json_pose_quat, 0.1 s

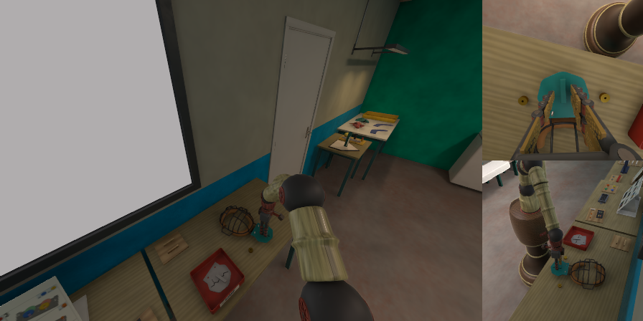R 627 -121 913, -1 0 -100, -71 70 0, 37. Base. Camera 68 168 1770, 83 -21 -52, -24 -97 0
{"arm": {"position": [0.627, -0.121, 0.913], "rotation": [0.003, 0.388, -0.922, 0.001], "gripper": 0.037}, "base": [0.000, 0.000, 0.000]}

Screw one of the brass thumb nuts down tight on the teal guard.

{"arm": {"position": [0.650, -0.134, 0.929], "rotation": [0.004, 0.452, -0.892, 0.001], "gripper": 0.040}}
